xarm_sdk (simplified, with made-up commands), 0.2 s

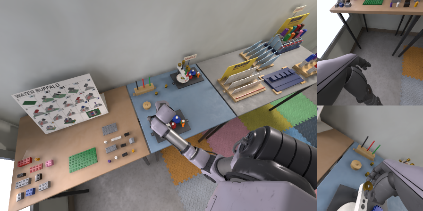R 420 -349 119, 0 0 -100, 72 -69 0, 19, tips 14 30 124, 22 65 125, 5 63 125, -11 40 63, -27 38 57. L 77 288 52, -41 -34 -84, -86 -17 49, 96, tips 15 12 123, 26 -105 124, 5 -106 125, -16 -106 122, -40 -102 103. Base. Head -53 60. Camera 200 -53 855, 30 -40 -87, -80 -60 0
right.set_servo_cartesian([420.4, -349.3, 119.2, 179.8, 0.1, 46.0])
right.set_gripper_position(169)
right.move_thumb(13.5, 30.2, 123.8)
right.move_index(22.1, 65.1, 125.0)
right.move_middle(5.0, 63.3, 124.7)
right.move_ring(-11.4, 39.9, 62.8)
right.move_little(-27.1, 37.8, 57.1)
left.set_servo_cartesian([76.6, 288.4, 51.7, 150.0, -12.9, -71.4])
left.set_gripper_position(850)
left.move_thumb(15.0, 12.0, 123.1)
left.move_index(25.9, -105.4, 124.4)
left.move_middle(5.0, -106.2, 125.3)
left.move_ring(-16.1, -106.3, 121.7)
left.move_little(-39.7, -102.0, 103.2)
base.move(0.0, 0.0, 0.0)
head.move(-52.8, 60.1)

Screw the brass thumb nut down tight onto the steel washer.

right.set_servo_cartesian([421.3, -350.3, 119.5, 179.8, 0.1, 21.6])
right.set_gripper_position(39)
right.move_thumb(17.5, 53.0, 115.9)
right.move_index(21.1, 52.5, 121.5)
right.move_middle(5.0, 52.2, 120.2)
right.move_ring(-11.3, 39.9, 60.6)
right.move_little(-27.1, 37.8, 55.1)
left.set_servo_cartesian([76.7, 287.6, 51.6, 149.9, -13.0, -71.4])
base.move(0.0, -0.2, 0.0)
